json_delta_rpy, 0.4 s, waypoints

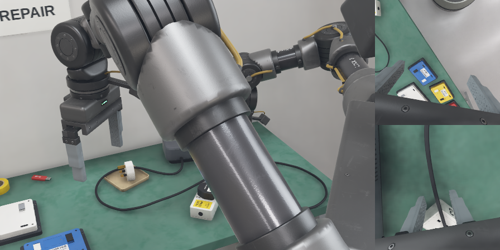R 422 -537 35, 5 9 -99, -87 49 0, 41. L 526 -43 330, 0 0 -100, 0 100 0, 110. Camera 119 514 735, 35 -82 -46, -93 -38 -3

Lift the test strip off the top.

{"right": {"position": {"x": 0.0, "y": 0.9, "z": 0.5}, "rotation": {"roll": 0.0, "pitch": -0.2, "yaw": 0.0}, "grip": 0.06}, "left": {"position": {"x": 0.0, "y": 0.4, "z": 0.0}}}
